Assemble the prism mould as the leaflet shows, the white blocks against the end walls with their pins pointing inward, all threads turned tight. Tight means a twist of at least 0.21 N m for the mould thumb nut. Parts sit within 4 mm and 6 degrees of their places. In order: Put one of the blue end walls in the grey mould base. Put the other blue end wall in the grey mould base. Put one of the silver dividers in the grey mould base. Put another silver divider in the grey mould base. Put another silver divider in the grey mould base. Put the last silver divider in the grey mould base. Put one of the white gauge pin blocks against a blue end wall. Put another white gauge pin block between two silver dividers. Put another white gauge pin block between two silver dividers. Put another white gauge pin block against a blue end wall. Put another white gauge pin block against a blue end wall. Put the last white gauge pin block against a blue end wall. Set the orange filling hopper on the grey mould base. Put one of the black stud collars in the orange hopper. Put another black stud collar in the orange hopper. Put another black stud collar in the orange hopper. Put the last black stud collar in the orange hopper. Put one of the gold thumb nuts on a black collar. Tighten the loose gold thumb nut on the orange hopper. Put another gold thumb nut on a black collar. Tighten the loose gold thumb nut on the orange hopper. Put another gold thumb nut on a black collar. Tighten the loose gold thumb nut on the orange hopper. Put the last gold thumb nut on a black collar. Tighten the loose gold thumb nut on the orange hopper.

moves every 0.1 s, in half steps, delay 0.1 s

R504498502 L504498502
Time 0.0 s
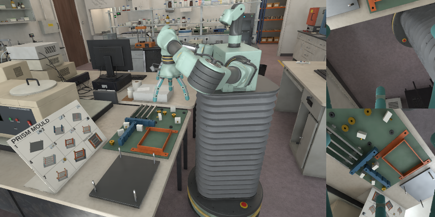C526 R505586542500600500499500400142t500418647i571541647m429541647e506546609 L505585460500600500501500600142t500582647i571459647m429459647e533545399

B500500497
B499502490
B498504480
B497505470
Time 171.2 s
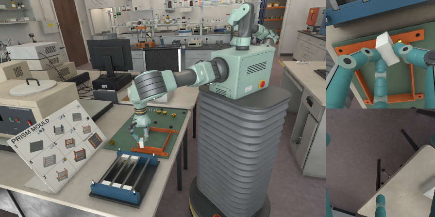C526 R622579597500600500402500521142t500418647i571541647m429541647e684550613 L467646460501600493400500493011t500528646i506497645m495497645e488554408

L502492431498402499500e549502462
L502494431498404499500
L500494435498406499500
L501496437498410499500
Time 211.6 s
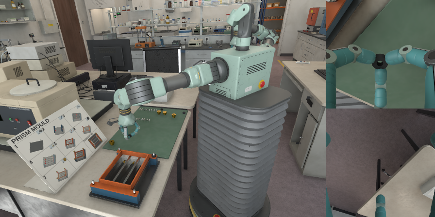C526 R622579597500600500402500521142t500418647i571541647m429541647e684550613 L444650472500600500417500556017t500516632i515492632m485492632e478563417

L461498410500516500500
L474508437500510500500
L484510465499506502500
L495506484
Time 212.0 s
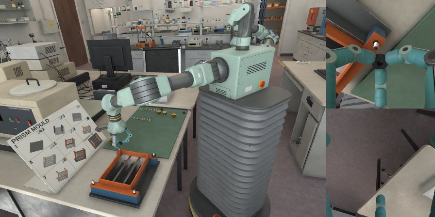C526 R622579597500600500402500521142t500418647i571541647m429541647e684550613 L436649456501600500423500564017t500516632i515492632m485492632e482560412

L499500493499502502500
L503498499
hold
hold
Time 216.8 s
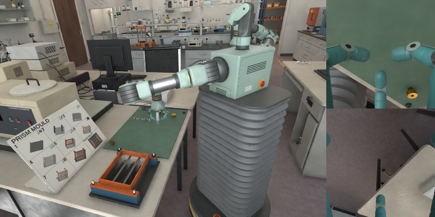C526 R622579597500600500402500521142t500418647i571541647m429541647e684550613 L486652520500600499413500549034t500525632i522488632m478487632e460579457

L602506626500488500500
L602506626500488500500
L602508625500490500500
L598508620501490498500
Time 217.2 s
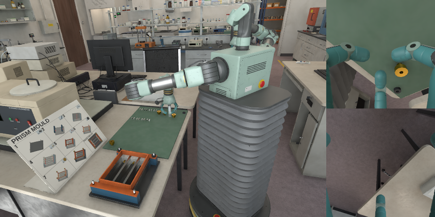C526 R622579597500600500402500521142t500418647i571541647m429541647e684550613 L504654543500600499410500543034t500525632i522488632m478487632e460587488

L594508614503490499500
L584508604503490499500
L573508589502492501500
L556508567
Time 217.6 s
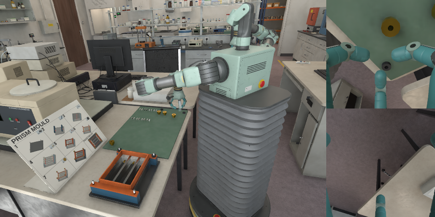C526 R623579598500600500402500521142t500418647i571541647m429541647e684550613 L520655563500600499407500538034t500525632i522488632m478487632e470593514

L540508545500496500500
L519506523
L507502508
hold
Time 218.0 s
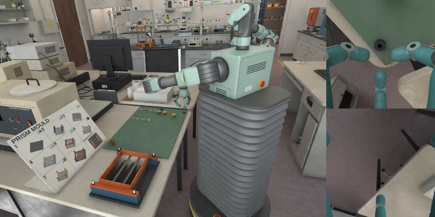C526 R623579598500600500402500521142t500418647i571541647m429541647e684550613 L528657573500600499406500535034t500525632i522488632m478487632e478595525

hold
hold
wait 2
L498498495
hold
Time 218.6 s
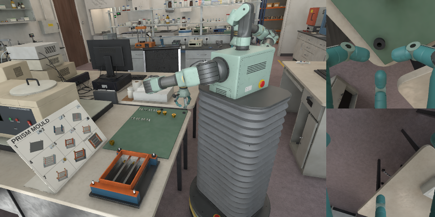C526 R623579597500600500402500521142t500418647i571541647m429541647e684550613 L528657574500600499406500535034t500525632i522488632m478487632e478595526

hold
hold
L499498497
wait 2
L500516496503502499500
L503536495
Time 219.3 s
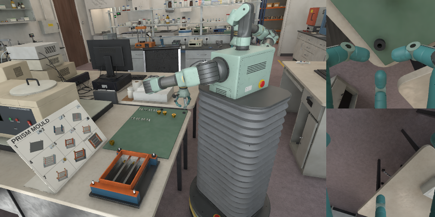C526 R623579597500600500402500521142t500418647i571541647m429541647e684550613 L528657573500600499406500535034t500525632i522488632m478487632e478595525

L503554495
L502558496
L502548496
L500536496
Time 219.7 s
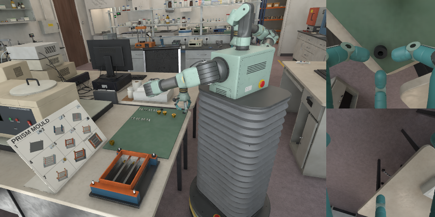C526 R623579597500600500402500521142t500418647i571541647m429541647e684550613 L529665573500600500407500536034t500525632i522488632m478487632e479600524

hold
L499506497
hold
Li500500501
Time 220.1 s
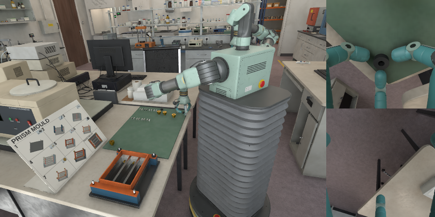C526 R623579597500600500402500521142t500418647i571541647m429541647e684550613 L529670573500600500407500536034t500525632i522487632m478487632e480603523

Lt500500501
Lt500496501i497502501m503502501
Lt500488500i490506500m510506500
hold
Lt500500499i498501499m502501499
Lt500500498i497502497m503502497
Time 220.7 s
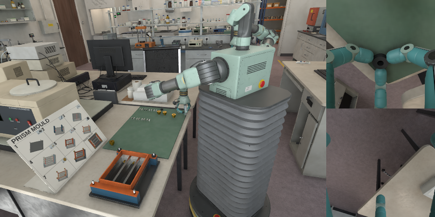C526 R623579597500600500402500521142t500418647i571541647m429541647e684550613 L529670573500600500407500536018t500516633i516491633m485491633e480603523

hold
Li496502498m504502498
L499488497
L498476495t500498500
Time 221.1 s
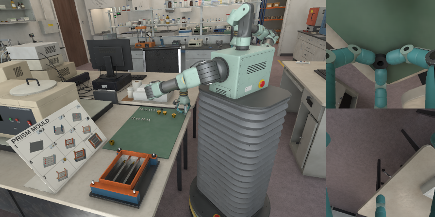C526 R623579598500600500402500521142t500418647i571541647m429541647e684550613 L529670573500600500407500536018t500517631i515492631m485492631e480603523

L490458484500498500500
L479446467
L456442437500494500500t500498499
L436446406500492500500
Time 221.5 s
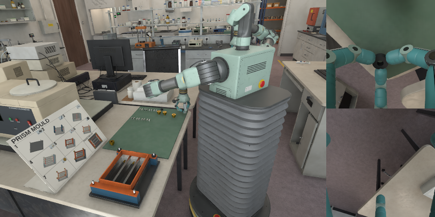C526 R623579598500600500402500521142t500418647i571541647m429541647e684550613 L527665571500600500406500535017t500517632i515492631m486492631e477600521

L421460383500490500500
L413470372500490500500
L412480369500488500500
L411486371498488499500
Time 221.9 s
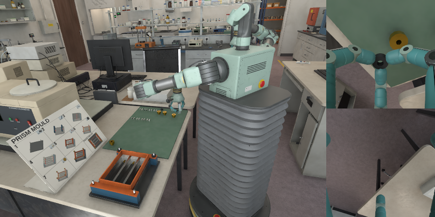C526 R623579597500600500402500521142t500418647i571541647m429541647e684550613 L515657553500600501405500530017t500517632i515492631m486492631e466594502

L411488371498488499500
L411488371497488501500
L410488368499490502500
L412488369499490502500
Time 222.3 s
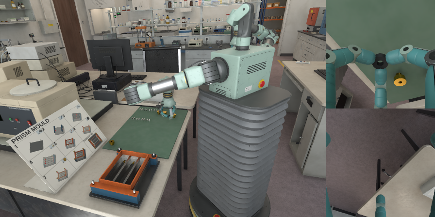C526 R623579597500600500402500521142t500418647i571541647m429541647e684550613 L499655531501600500403500523017t500517632i515492631m486492631e460588473

L412488369500488500500
L414488370500488500500
L415488368500488500500
L415488368499488502500
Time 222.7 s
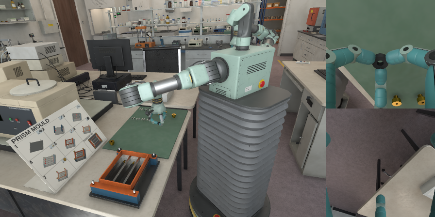C526 R622579597500600500402500521142t500418647i571541647m429541647e684550613 L483653508501600500401500516017t500517632i515492631m486492631e464576442

L415488368499488502500
L416488367499488502500e567438400
L417486368499488502500
L420486367500488500500
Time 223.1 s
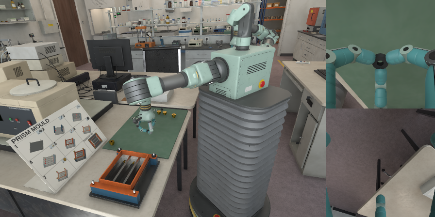C526 R622579597500600500402500521142t500418647i571541647m429541647e684550613 L468652485500600500400500509017t500517632i515492631m486492631e475563421

L421486365500488500500
L421488365500488500500
L421488365499488502500e545478460
L422488363499488502500m503501499
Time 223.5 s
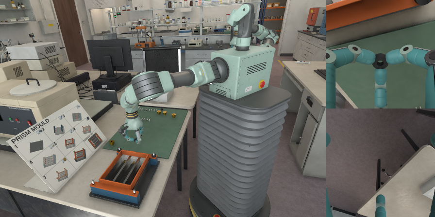C526 R622579597500600500402500521142t500418647i571541647m429541647e683550613 L454650461500600500400500502017t500517632i515492631m486492631e486555410

L424486364499488502500
L424488364499490502500
L424488364499490502500
L424488367499490502500e495514502
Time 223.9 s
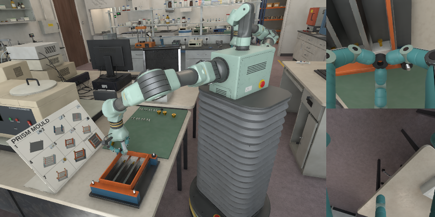C526 R622579597500600500402500521142t500418647i571541647m429541647e684550613 L440648437500600500400500494017t500517632i515492631m486492632e491552405

L427490370497488501500e484522510
L432494378497490501500e473530518
L439500388499490502500e465534525
L446506403499492502500e462540530
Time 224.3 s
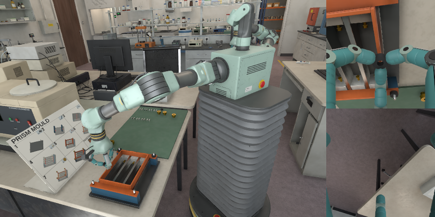C526 R622579597500600500402500521142t500418647i571541647m429541647e684550613 L427647414500600500401500488017t500517632i515492631m486492632e489556406

L461512428499494502500
L475516453
L490510477
hold
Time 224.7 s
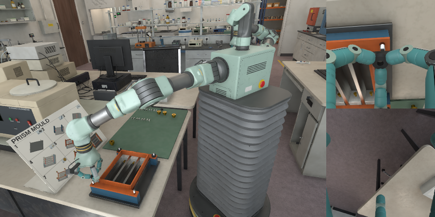C526 R622579597500600500402500521142t500418647i571541647m429541647e684550613 L419649401500600500401500484017t500517632i515492631m486492632e483562411

hold
L503498499500500500500t500498498
hold
hold
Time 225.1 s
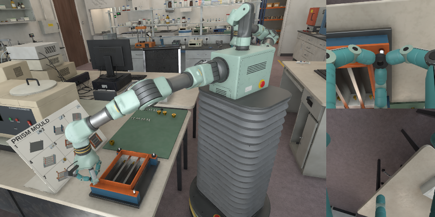C526 R622579597500600500402500521142t500418647i571541647m429541647e684550613 L419650399500600500401500484017t500517632i515492631m486492632e482563412

hold
hold
L503496499m503501498
L504494500
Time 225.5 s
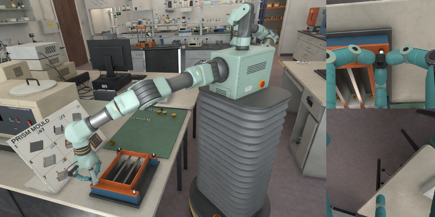C526 R622579597500600500402500521142t500418647i571541647m429541647e684550613 L419650399500600500401500484017t500516631i515492631m486492632e482563412

L504494502
hold
hold
hold
L501506503
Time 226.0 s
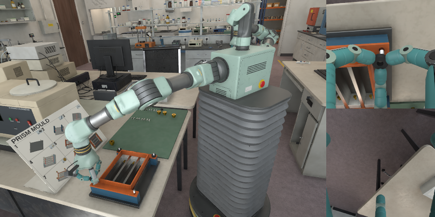C526 R622579597500600500402500521142t500418647i571541647m429541647e684550613 L419650400500600500401500484017t500516631i515492631m486492631e482563412

L500516504
L500520504
L501518503
hold
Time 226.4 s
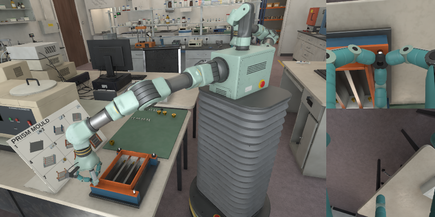C526 R622579597500600500402500521142t500418647i571541647m429541647e684550613 L419653400500600500401500484017t500516631i515492631m486492631e481564413

hold
L503498499
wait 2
L503504499501500498500
L503512499
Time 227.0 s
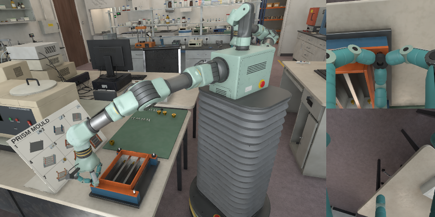C526 R622579597500600500402500521142t500418647i571541647m429541647e684550613 L418654400500600500401500484017t500516631i515492631m486492631e481565414

L503516499t500499500i496501498
L503512499
L503506499
hold
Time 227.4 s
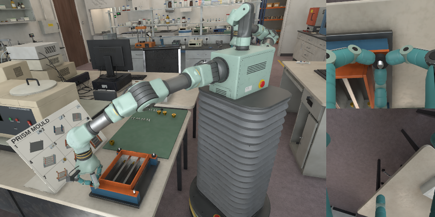C526 R622579597500600500402500521142t500418647i571541647m429541647e684550613 L418657400501600500401501484017t500517631i515491631m486492631e479566415

hold
hold
Lt500499500i498501499m502501499
L502498501t500499500i499500500m501500500
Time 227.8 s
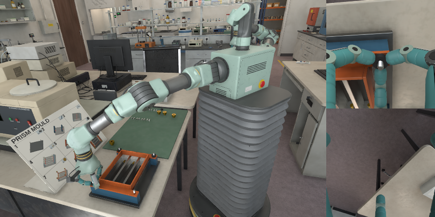C526 R622579597500600500402500521142t500418647i571541647m429541647e684550613 L419657400501600500401501484017t500517631i515491631m486492631e479567416

Lt500502500i501499500m499499500
L504494502t500503500i503498500m497498500
L506478505t500505500i504498500m496498500
L510456516t500506500i505497500m495497500
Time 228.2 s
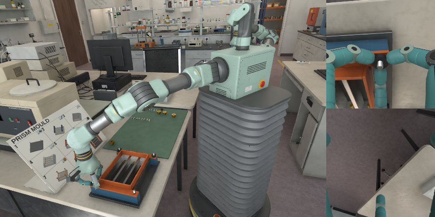C526 R622579597500600500402500521142t500418647i571541647m429541647e684550613 L418657400501600500401501484020t500518632i516491632m485491632e479567416

L521440547500502500500i504498501m495497501
L534434583500506500500t500503501
L545448618500510500500e537454467
L550466638500512500500
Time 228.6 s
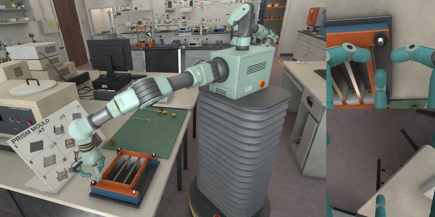C526 R622579597500600500402500521142t500418647i571541647m429541647e684550613 L421649407501600500401501485032t500524632i521488632m479488632e484560410

L554486649500512500500
L556498650500512500500
L557506648500512500500
L557506648503512499500e475510523
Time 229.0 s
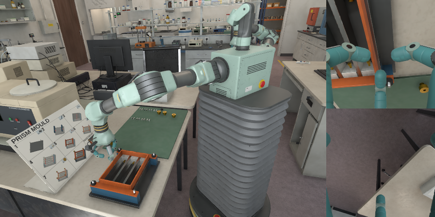C526 R622579597500600500402500521142t500418647i571541647m429541647e683550613 L430646432501600499400501492033t500525633i521488632m479488633e487555408

L557506648503512499500e467524530
L557506646503512499500e460532538
L557506646500512500500
L557508648500512500500
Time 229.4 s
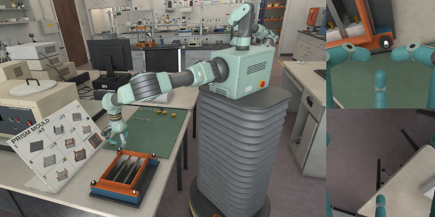C526 R622579597500600500402500521142t500418647i571541647m429541647e683550613 L439647458501600499400501500033t500525633i521488632m479488633e482557413

L557508648500510500500
L555508647502510501500
L555506647502512501500
L556506645502512501500
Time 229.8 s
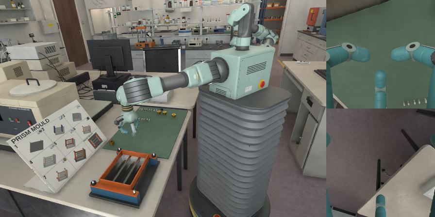C526 R622579597500600500402500521142t500418647i571541647m429541647e684550613 L448649485500600499400501506033t500525633i521488632m479488633e472565424

L557506648501512498500
L555506647501512498500
L555506647500512500500e459550636
L556506645500512500500
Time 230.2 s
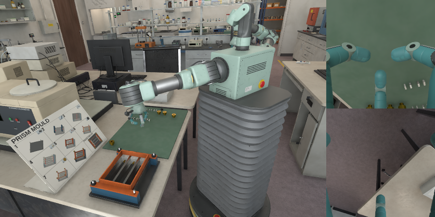C526 R622579597500600500402500521142t500418647i571541647m429541647e684550613 L458651511501600500401501513033t500525633i521488632m479488633e463575443

L556506645500512500500
L555506647502512501500
L555508647502512501500
L555506647502512501500
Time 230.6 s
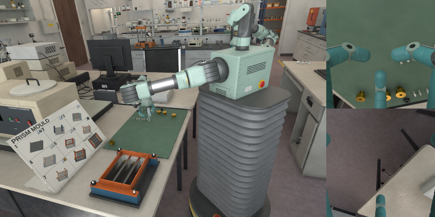C526 R622579597500600500402500521142t500418647i571541647m429541647e684550613 L467653537501600499402501521033t500525633i521488632m479488633e459582468

L556506645500510500500
L555506643500510500500
L552508639502510501500
L550508631502512501500
